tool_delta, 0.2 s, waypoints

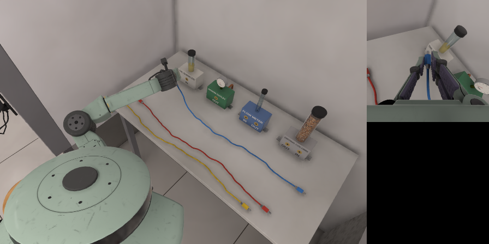R -46 835 911, 9 58 81, 93 -33 13, 15. Base. Camera 1026, 0 80 59, 100 0 0

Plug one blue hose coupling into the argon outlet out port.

R508532474479491516485 B500500500
